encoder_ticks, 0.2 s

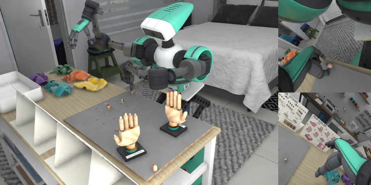R joints 119 63 -50 104 -95 112 -144, 461 -302 1193, 0 -1 -100, 100 0 0, 96, tips 15 -12 123, 21 106 124, 4 106 125, -13 107 122, -28 104 102. L joints 105 -3 -95 105 112 -49 -36, 200 -216 860, -4 -4 -100, 70 71 -6, 25, tips 15 -19 124, 15 -74 125, 6 -44 74, -10 -40 66, -21 -39 59. Torso joints 162. Base. Camera 1127 875 1512, -60 -67 -44, -72 69 -6
3398,2767,1479,3229,963,3323,408,96,15,-12,123,21,106,124,4,106,125,-13,107,122,-28,104,102,3244,2010,963,3245,3324,1489,1643,25,15,-19,124,15,-74,125,6,-44,74,-10,-40,66,-21,-39,59,162,0,0,2048

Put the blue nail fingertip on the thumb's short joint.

3398,2767,1479,3229,963,3323,408,96,15,-12,123,21,106,124,4,106,125,-13,107,122,-28,104,102,3245,2011,965,3245,3325,1487,1643,25,15,-19,124,15,-74,125,6,-43,74,-10,-40,66,-22,-39,59,162,0,0,2048
